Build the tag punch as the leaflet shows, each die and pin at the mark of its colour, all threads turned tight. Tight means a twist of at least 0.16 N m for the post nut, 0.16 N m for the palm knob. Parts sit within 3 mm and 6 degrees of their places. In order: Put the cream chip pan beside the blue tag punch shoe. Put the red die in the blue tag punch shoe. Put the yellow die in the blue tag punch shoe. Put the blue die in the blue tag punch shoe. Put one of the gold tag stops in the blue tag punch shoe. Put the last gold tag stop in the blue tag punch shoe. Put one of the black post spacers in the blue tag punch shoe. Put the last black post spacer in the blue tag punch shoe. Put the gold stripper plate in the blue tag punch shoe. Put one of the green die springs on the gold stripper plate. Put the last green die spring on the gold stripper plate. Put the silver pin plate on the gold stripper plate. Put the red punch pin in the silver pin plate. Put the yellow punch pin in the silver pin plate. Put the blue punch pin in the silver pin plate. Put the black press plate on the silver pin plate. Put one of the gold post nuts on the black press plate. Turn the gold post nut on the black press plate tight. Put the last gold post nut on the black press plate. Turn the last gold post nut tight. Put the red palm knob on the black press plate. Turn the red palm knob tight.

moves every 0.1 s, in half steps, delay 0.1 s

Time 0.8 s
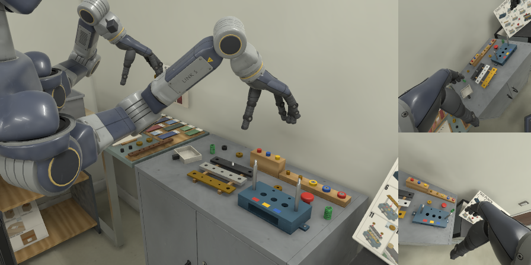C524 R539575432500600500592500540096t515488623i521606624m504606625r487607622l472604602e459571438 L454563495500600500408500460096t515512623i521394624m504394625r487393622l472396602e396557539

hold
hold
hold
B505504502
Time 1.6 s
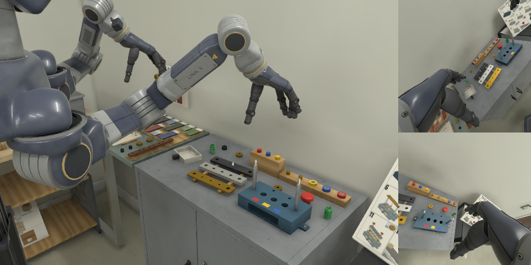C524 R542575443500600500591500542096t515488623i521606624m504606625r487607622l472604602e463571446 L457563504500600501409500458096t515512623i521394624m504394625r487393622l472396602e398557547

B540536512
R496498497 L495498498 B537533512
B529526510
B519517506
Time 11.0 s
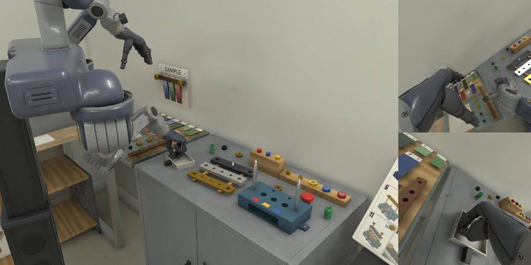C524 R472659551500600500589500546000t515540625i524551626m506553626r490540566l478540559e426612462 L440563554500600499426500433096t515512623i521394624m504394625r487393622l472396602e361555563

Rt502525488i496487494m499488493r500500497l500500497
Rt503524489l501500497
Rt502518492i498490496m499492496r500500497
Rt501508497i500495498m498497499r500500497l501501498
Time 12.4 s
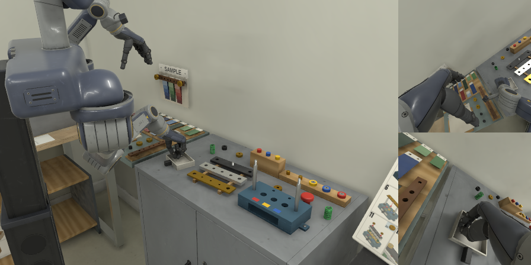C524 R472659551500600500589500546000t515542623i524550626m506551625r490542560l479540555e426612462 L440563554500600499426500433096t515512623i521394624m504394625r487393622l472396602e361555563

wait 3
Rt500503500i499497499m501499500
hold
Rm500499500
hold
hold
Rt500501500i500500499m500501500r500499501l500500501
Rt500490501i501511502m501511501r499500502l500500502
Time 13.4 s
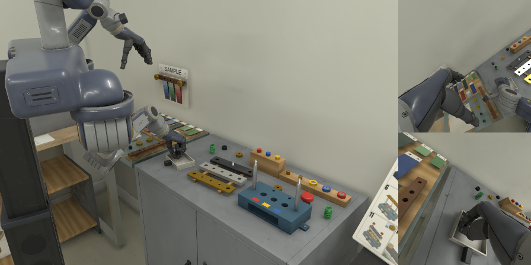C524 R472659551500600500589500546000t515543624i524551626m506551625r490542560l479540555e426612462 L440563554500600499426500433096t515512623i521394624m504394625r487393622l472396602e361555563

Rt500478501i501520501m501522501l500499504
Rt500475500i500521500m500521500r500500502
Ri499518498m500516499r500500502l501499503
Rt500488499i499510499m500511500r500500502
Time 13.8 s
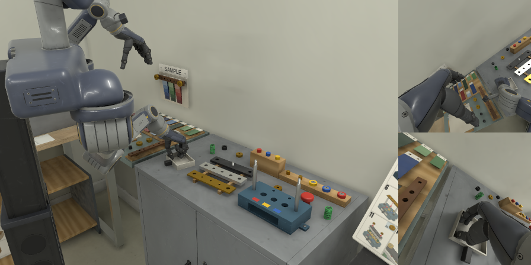C524 R472659551500600500589500546020t515530625i525564627m507566626r490542562l478540557e426612462 L440563554500600499426500433096t515512623i521394624m504394625r487393622l472396602e361555563

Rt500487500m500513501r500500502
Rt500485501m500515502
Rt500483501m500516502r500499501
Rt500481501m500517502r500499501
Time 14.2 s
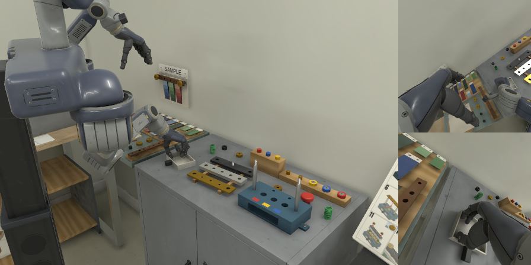C524 R472659551500600500589500546032t515526623i524577625m506569623r490541565l479539560e426611462 L440563554500600499426500433096t515512623i521394624m504394625r487393622l472396602e361555563

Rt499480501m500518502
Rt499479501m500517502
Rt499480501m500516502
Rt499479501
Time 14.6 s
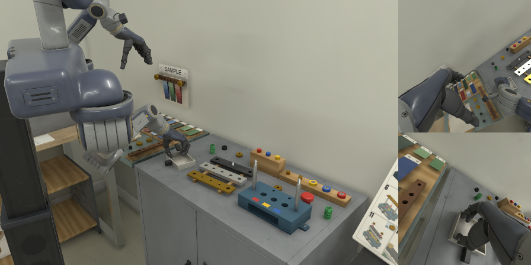C524 R473658551501600501589499546038t515522623i524577625m506574624r490540566l479539560e426611462 L440563554500600499426500433096t515512623i521394624m504394625r487393622l472396602e361555563

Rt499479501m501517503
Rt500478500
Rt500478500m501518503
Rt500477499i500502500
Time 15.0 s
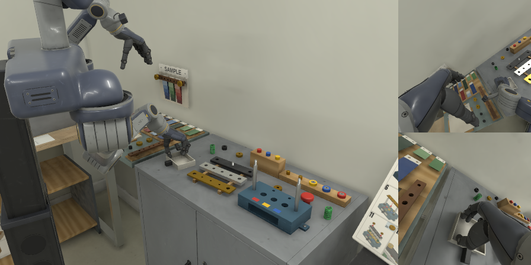C524 R473657551501600501589499545040t515520624i524576625m506575624r490540566l479539560e426611462 L440563554500600499426500433096t515512623i521394624m504394625r487393622l472396602e361555563

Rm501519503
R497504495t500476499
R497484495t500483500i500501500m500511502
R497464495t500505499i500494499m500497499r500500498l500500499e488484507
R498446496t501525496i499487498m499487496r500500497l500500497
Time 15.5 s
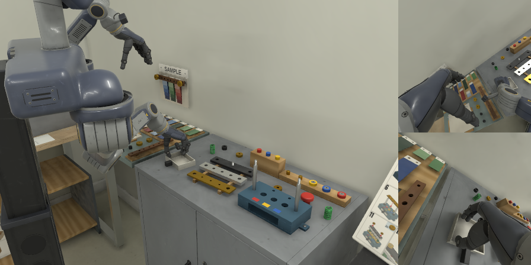C524 R473656551501600501589499545045t515517624i523576625m507577626r490540566l479539560e426611463 L440563554500600499426500433096t515512623i521394624m504394625r487393622l472396602e361555563

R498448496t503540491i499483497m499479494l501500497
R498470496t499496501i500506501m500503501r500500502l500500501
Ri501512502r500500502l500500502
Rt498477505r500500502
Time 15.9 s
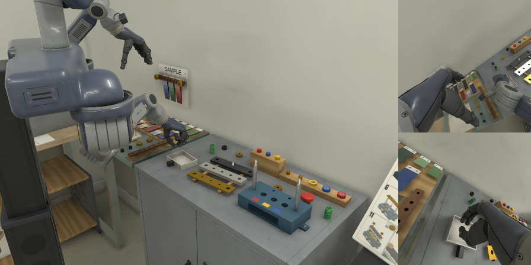C524 R472646551500600500589500546010t517540620i523564624m506565622r490540563l479539557e424608464 L440563554500600499426500433096t515512623i521394624m504394625r487393622l472396602e361555563

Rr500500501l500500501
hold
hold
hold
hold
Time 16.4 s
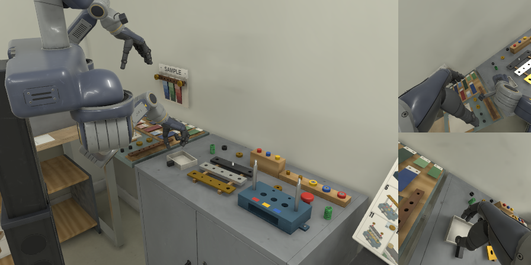C524 R472646551500600500589500546046t515517625i524577626m506577625r490540566l479539560e424607464 L440563554500600499426500433096t515512623i521394624m504394625r487393622l472396602e361555563

hold
R494486480500494500500
R489478463500488500500
R483486446500484500500
R480498436500482500500
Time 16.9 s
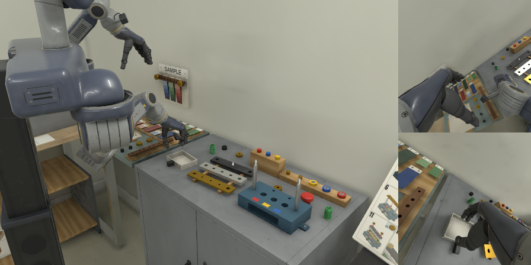C524 R471644547500600500587500550046t515517625i524577626m506577625r490540566l479539560e421610461 L440564554500600499426499433096t515512623i521394624m504394625r487393622l472396602e361555563

R485510449500486500500
R492516472500492500500
R496510488
hold
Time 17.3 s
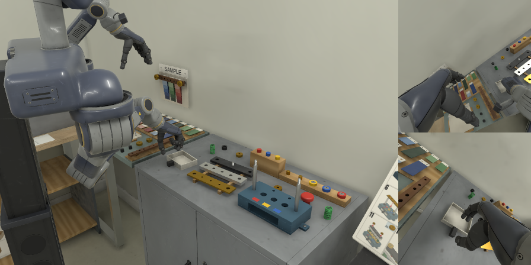C524 R468646537500600500581500559046t515516625i524577626m506577625r490540566l479539560e417617452 L440563554500600499426500432096t515512623i521394624m504394625r487393622l472396602e361555563

hold
hold
hold
hold
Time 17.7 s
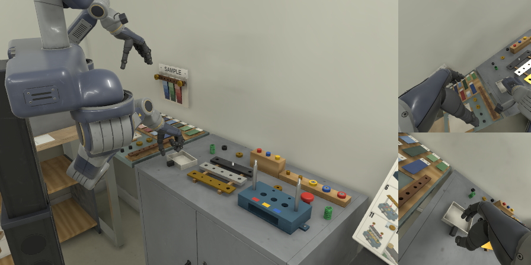C524 R468646537500600500581500559046t515516625i524577626m506577625r490540566l479539560e417618452 L440564554500600499426499433096t515512623i521394624m504394625r487393622l472396602e361555563

hold
R499508498
R499516498
R499524498
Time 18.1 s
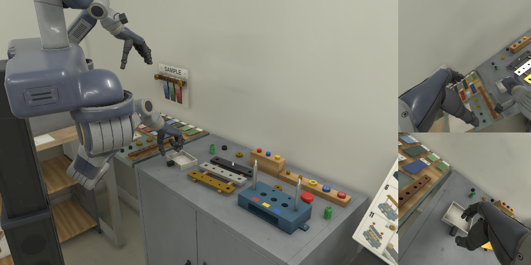C524 R468647537500600500581500559046t515516625i524577626m506577625r490540566l479539560e418618451 L440563554500600499426500433096t515512623i521394624m504394625r487393622l472396602e361555563

R499530498499500498500e500504496
R498534496
R498532496
R498528496
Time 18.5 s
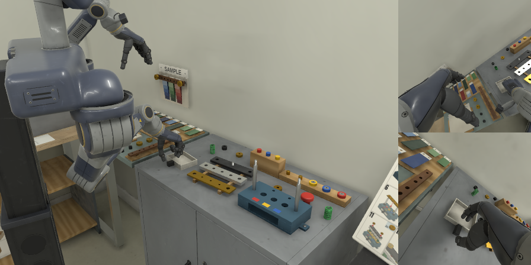C524 R468653537500600500581500558046t515516625i524577626m506577625r490540566l479539560e418619450 L440563554500600499426500433096t515512623i521394624m504394625r487393622l472396602e361555563

R501522497
R499514498
R498508496
R498504496
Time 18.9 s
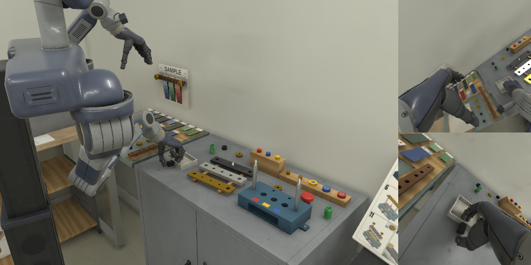C524 R468659537500600500581500559046t515516625i524577626m506577625r490540566l479539560e419621449 L440563554500600499426500433096t515512623i521394624m504394625r487393622l472396602e361555563

hold
hold
Rt500507500i500495500m500496500
Rm500495500
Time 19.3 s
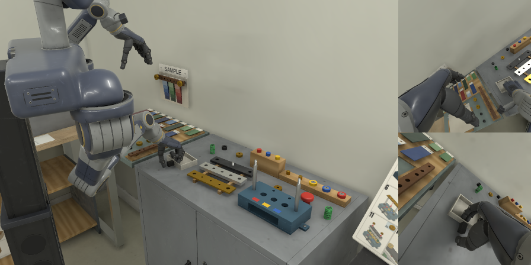C524 R468659537500600500581500559046t515517625i524577626m506577625r490540566l479539560e419621448 L440563554500600499426500433096t515512623i521394624m504394625r487393622l472396602e361555563

Rt500507500i500494500m500495500
Rt500505500i500494500m500495500
Rt500505500i500494500m500495500
Rt500505500i500494500m500495500
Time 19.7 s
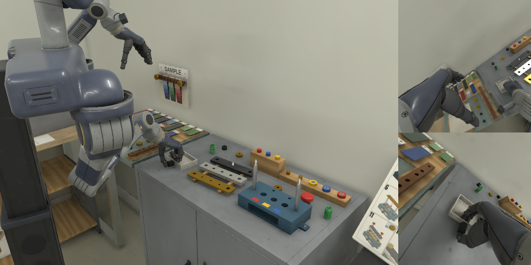C524 R468659537500600500581500559032t515524625i524571626m506572625r490540566l479539560e419621448 L440563554500600499426500433096t515512623i521394624m504394625r487393622l472396602e361555563

Rt500500499i500499500m500495500
Rt501507498i499496499m500497499
Rt502521494i499490497m500492497r500500498l500501498
Rt503534488i498484495m499487494r500500497l501500497
Rt504536486i498482494m499484493l501501497
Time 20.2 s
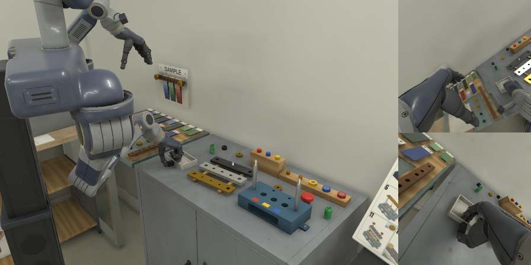C524 R468659537500600500581500559026t515526624i524567626m506567625r490540565l478539559e419621448 L440563554500600499426500433096t515512623i521394624m504394625r487393622l472396602e361555563

Ri497481494r500500497l501501497
Rr500500497
Rl500500498
Rr500500497l500500498
R501494497
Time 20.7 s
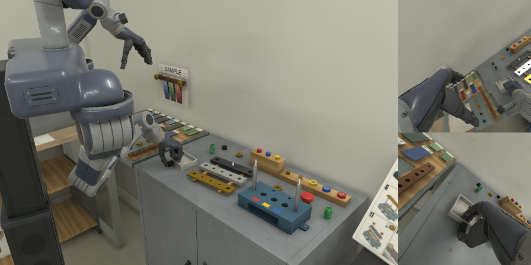C524 R468659537500600500581500559025t515527624i523567626m506567625r490540561l479540555e419621448 L440563554500600499426500433096t515512623i521394624m504394625r487393622l472396602e361555563

R501478497r500501497l500501498
R500458496
R502436487
R510422477500498500500r500501498l500501498e486482512
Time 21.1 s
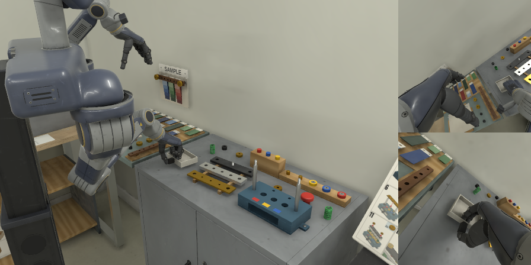C524 R468655537500600500581500559025t515528624i523567626m506567625r490541558l479541553e419620449 L440563554500600499426499433096t515512623i521394624m504394625r487393622l472396602e361555563

R526432450e487494500
R538450426500498500500e494510485
R546470412500498500500m500483493r499502499e516532471
R549484409500496500500e537544462
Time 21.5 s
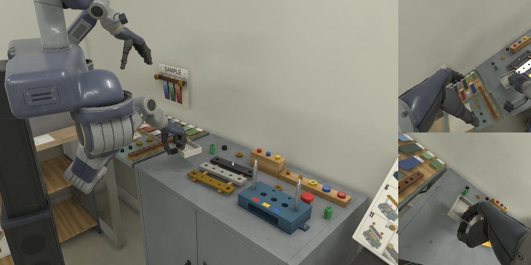C524 R474641527500600500580500560025t515528624i523567626m506567625r490542556l478542551e416620448 L440564554500600499426499432096t515512623i521394624m504394625r487393622l472396602e361555563

R551494408e549550456
R549498409498498501500e544544454
R548500407498498501500e532532458
R548500407500498500500e525526462
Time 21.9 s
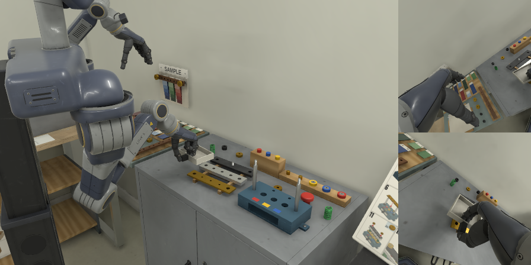C524 R485639507500600500579500561025t515527624i523567626m507567625r490543556l478542551e425630439 L440563554500600499426499433096t515512623i521394624m504394625r487393622l472396602e361555563

R548500407500496500500e526524464
R550498406e527522465
R550498406500498500500e528518467
R550500406500498500500e527516470
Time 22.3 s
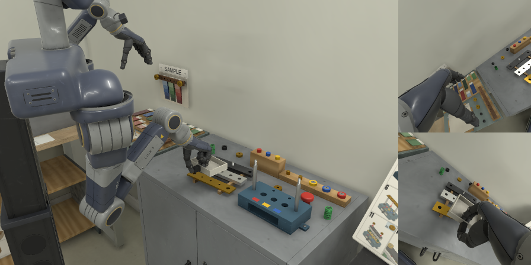C524 R494639489500600500577500563025t515527624i523567626m507567625r490543556l478542551e431636430 L440563554500600499426500433096t515512623i521394624m504394625r487393622l472396602e361555563

R550500406500498500500
R549498409500498500500
R549500409497498499500
R548500407499498498500
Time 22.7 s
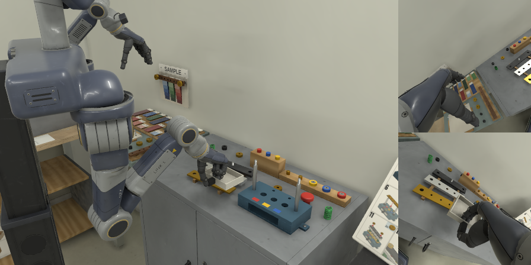C524 R507639466500600500576500565025t515527624i523567626m507567625r490543556l478542551e438639424 L440563554500600499426500433096t515512623i521394624m504394625r487393622l472396602e361555563

R548504407500498500500e525496518
R549510409500498500500e529494530
R546528415500496500500e526500507
R539546423e515506481
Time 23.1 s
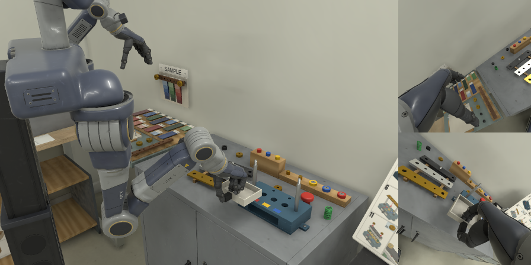C524 R518640446500600500575500566025t515527624i523567626m507567625r490543556l478542551e444639427 L440563554500600499426500433096t515512623i521394624m504394625r487393622l472396602e361555563

R527558448e490510460
R515562472e474506468
R505550488e474500493
R498534496
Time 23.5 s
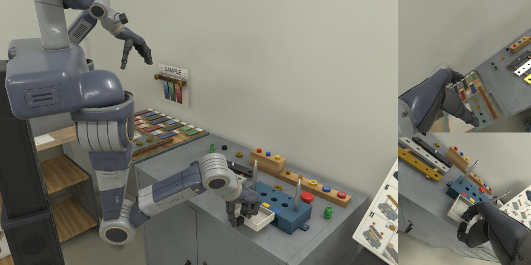C524 R525652434500600500574501567025t515527624i523567626m507567625r490543556l478542551e443640421 L440563554500600499426500433096t515512623i521394624m504394625r487393622l472396602e361555563

R497516499
R499504498
hold
hold
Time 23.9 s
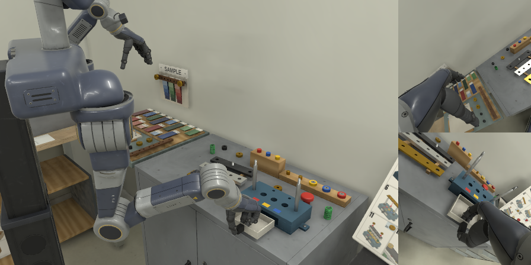C524 R525657434500600499574500567025t515527624i523567626m507567625r490543556l478542551e440639423 L440564554500600499426499432096t515512623i521394624m504394625r487393622l472396602e361555563

hold
hold
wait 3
R503500501502500499500
R506500503504500498500
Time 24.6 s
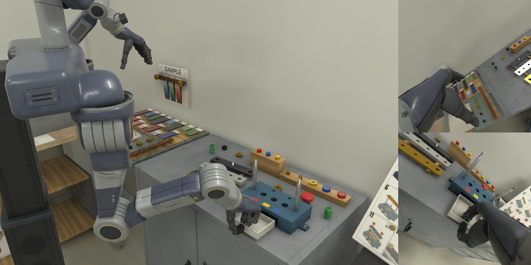C524 R525657434500600499574500567025t515527624i523567626m507567625r490543556l478542551e440639423 L440563554500600499426500433096t515512623i521394624m504394625r487393622l472396602e361555563

R507500505504500498500
R507498505
R507498505
R507500505
